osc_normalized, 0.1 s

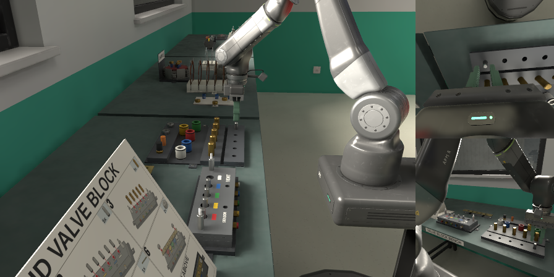R 428 -302 886, 0 0 -100, 1 100 0, 24. Base. Camera 413 902 1316, 9 -91 -40, -100 -9 -1

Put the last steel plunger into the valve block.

[0.004, 0.008, 0.006, 0.000, 0.000, 0.000, 0.57, 0.000, 0.000, 0.000]
